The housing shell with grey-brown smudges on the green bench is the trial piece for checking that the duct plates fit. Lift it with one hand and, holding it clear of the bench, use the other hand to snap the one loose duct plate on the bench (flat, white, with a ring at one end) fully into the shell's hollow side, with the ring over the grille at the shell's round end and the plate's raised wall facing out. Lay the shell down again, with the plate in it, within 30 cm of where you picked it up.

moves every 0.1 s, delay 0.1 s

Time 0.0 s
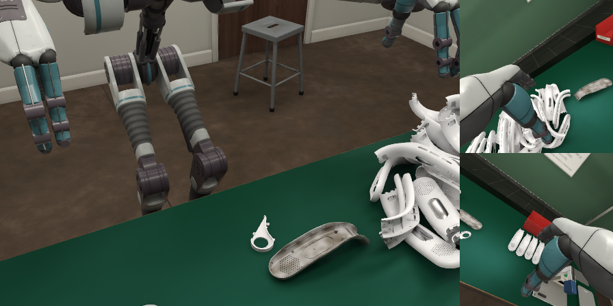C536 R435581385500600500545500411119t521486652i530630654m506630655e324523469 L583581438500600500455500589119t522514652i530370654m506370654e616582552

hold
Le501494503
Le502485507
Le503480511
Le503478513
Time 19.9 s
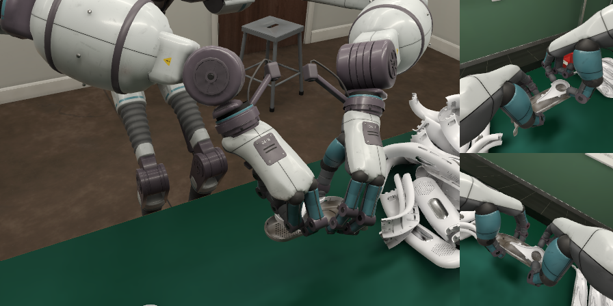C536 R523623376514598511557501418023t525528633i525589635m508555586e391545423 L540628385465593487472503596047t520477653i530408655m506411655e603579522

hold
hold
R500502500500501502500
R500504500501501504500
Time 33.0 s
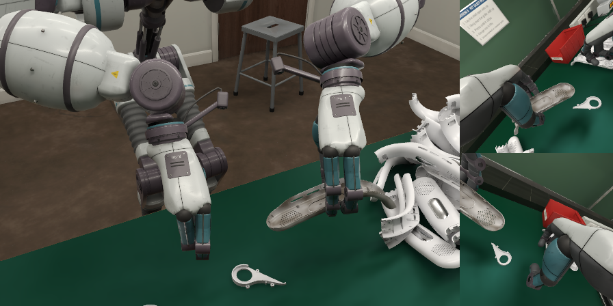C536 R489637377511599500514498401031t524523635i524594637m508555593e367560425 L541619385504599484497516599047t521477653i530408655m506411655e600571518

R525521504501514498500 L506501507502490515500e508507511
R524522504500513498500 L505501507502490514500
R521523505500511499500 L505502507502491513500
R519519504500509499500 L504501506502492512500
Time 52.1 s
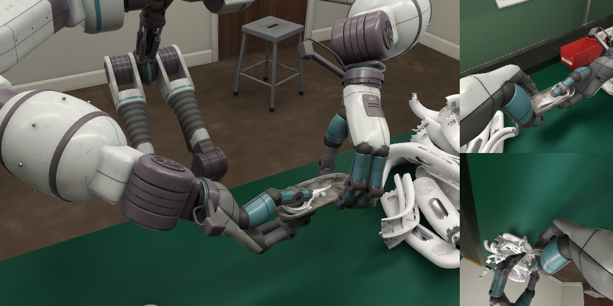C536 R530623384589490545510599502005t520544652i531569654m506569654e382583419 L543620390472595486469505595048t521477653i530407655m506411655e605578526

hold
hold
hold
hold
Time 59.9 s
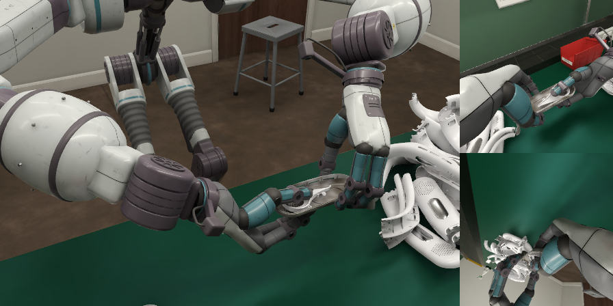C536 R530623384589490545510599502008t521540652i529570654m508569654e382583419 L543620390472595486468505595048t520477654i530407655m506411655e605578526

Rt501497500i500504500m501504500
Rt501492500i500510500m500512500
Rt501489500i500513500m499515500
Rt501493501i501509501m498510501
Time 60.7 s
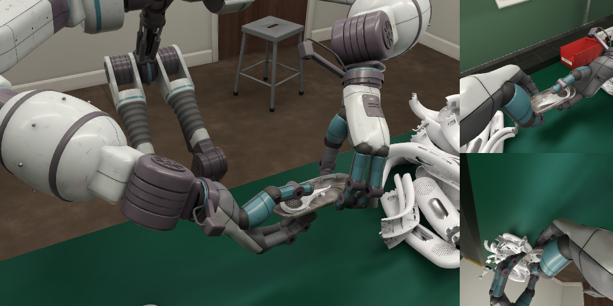C536 R530623384589490545510599502032t521531653i530583655m507584655e382583419 L543620390472595486469505595048t520477654i530407655m506411655e605578526

R493501496t500491500i500509500m500509500
R486501493i500507500m500507500
R479502490m500504500
R472503486e483506505
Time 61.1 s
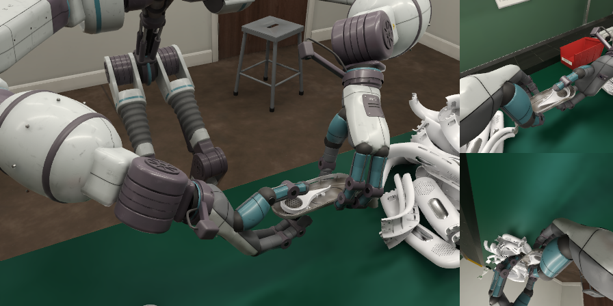C536 R527623382589490545510599502048t521524653i530592655m506592654e380583420 L543620390472595486469505595048t520477654i530407655m506411655e605578526

R468504484
R467504483
R471502486
R479502490
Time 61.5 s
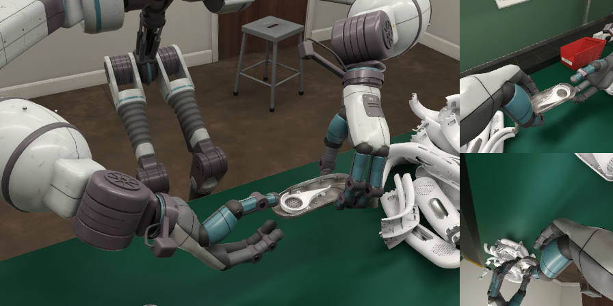C536 R516624376589490545510599502050t521523653i530593655m506594654e373585422 L543620390472595486469505595048t520477654i530407655m506411655e605578526

R487501493
R495501497
hold
hold
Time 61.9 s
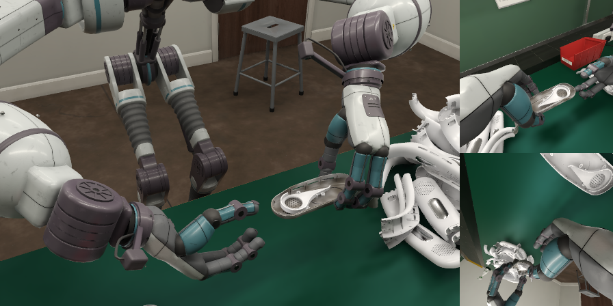C536 R508625372589490545510599502050t521523653i530593655m506594654e370585422 L543620390472595486469505595048t520477654i530407655m506411655e605578526

hold
R500500500
Lt502496499i499504499
R499498500t500496500i500504500m500504500 L499504500501500499500
R498496500t500493500i500507500m500507500 L498510500501500498500
R496494499t500490500i500510500m500510500 L495518499502499496500
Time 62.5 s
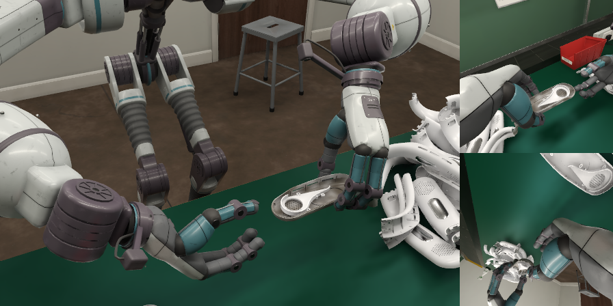C536 R508624372589490545510599502055t521521653i530595655m506596655e370585423 L543621390473595487469504595048t520478653i530407655m506411655e605578525

R495492499t500491500i500509500m500509500 L494525498503499495500
R493489498 L492531498503499494500e492504487
R492486498t500497500 L492536498504500492500e491504486
R491483498 L491537499504500492500e490507485
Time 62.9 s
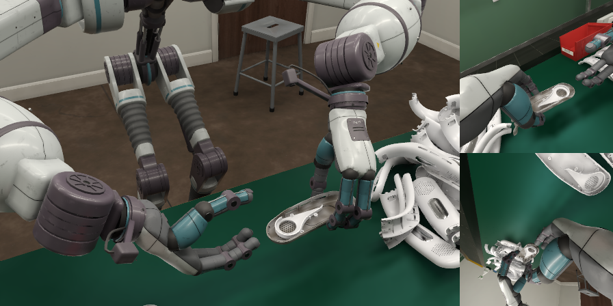C536 R505621371589490545510599502074t521511653i530605655m506606655e368583423 L541633390481598491468503595048t521478653i529407655m506411655e603580521

R489482498 L491535498504499493500e490509486
R489483497 L493531499503499494500e490508486
R490483497 L495526499502500495500e493507491
R492486498 L497519499501500497500
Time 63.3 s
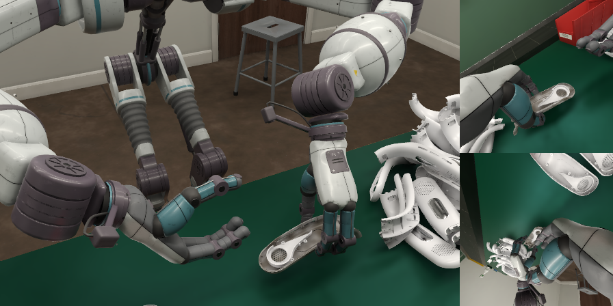C536 R501614371589490545510599502075t521510653i530606655m506606655e365580424 L538646390490599496467501594048t521478653i529407655m506411655e598583515

R494489499 L499514500
R496493499 L500510501
R497495499 L500506500
R498497500
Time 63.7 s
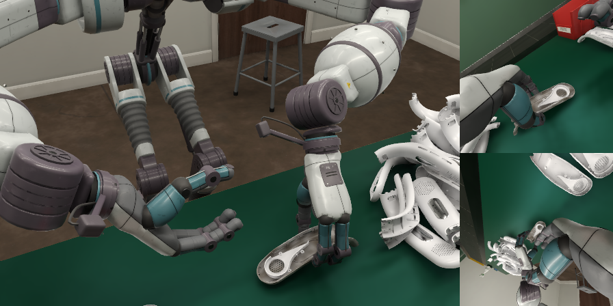C536 R498609370589491545510600502075t521510653i530606655m506606655e363578425 L538653390492600497467501595048t521478653i529407655m506411655e597586513

L500500500
L500500500
Lt500496500i501504500
Li500503500
Lt500499500i500501500
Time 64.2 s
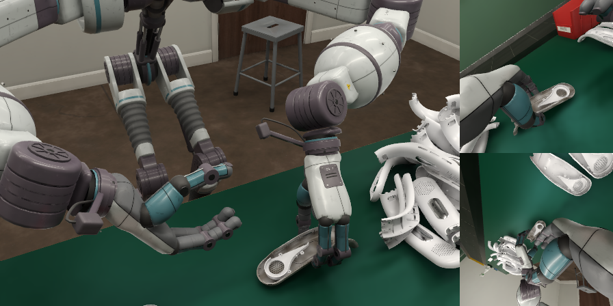C536 R498609370589490545510599502075t521510653i530606655m506606655e363577425 L538654389492600497467501594048t521478653i530407655m506411655e597587513

Lt501500500i499500500
Lt500501500i500499500m500499500
Lm500498500
Lt500501500i500499500
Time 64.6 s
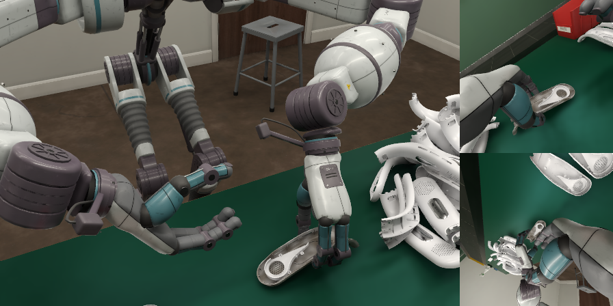C536 R498609370589490545510599502075t521510653i530606655m506606655e363578425 L538654389492600497467501594050t520479653i530406655m506411655e597587513

Lt500503500i500498500m500497500
Lt500506500i500495500m500493500
Lt501506500i500494500m500490500
Lt501503500
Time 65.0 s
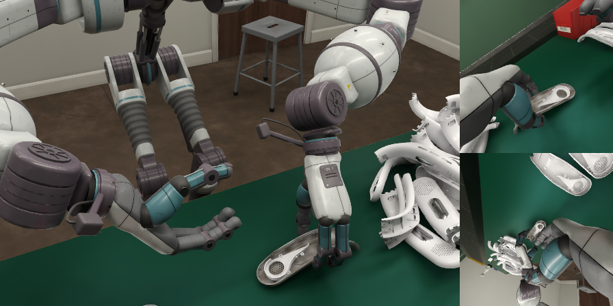C536 R498609370589490545510599502075t521510653i530606655m506606655e363578425 L538654389492600496467501594056t520482653i530403655m506407655e597587513

Li500498499
Lm500499500
hold
L500497500t500504500i500496500m500497500
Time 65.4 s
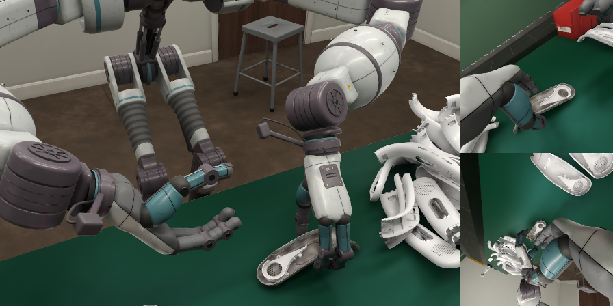C536 R498609370589490545510599502075t521510653i530606655m506606655e363578425 L538654389492600496467501594065t521485653i530399655m506399655e597587513

L501492500t500501500i500499500m500499500
L501484501t500504500i500497500m500496500
L501476501t500506500i500495500m500494500e501485500
L502467501501501500500e501480500
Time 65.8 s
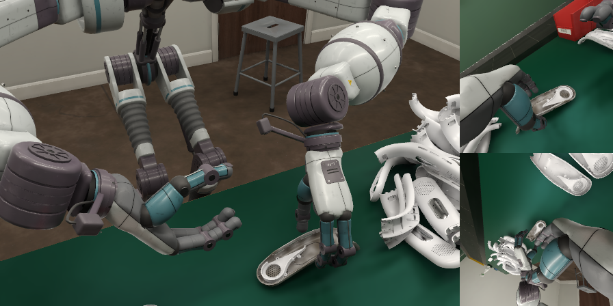C536 R498609370589490545510599502075t521510653i530606655m506606655e363578425 L538651389492600496467501594069t521487653i530397654m506397655e597585514

L502459500e501478501
L502454500e501476502
L502452501
L501462501
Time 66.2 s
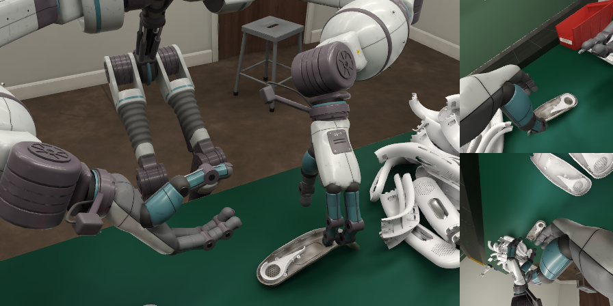C536 R498608370589490545510599502075t521510653i530606655m506606655e363577425 L538634390492600497468500595080t521492653i530392654m506392655e598576514

L501474500
R500500499 L500487499
hold
L500500500
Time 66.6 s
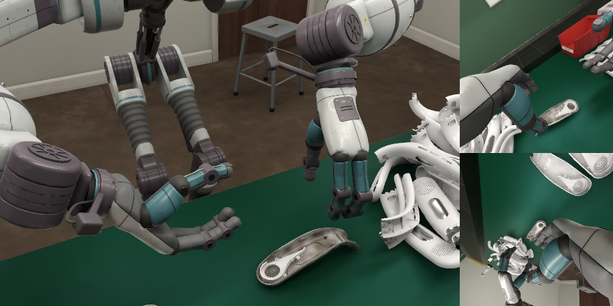C536 R498609370589490545510599502075t521510653i530606655m506606655e363577425 L539621390492600497468500595080t521492653i530392654m506392655e598571515

hold
hold
hold
L500501500
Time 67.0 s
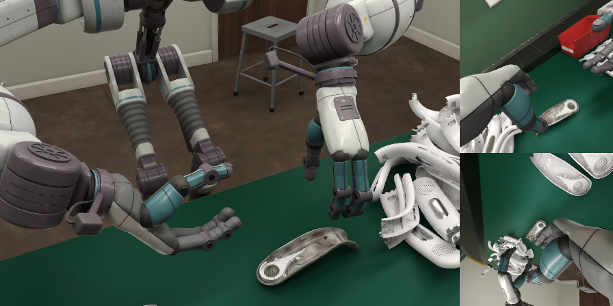C536 R498608370589490545510599502075t521510653i530606655m506606655e363577425 L539621390492600497468500595080t521492653i530392654m506392655e598571515

hold
hold
R498500500498498500500t500503500i500498500m500497500 Lt500497500i500503500m500503500
R496500500495496501500t500507500i500495500m500494500 L500501500t500498500i500501500m500501500
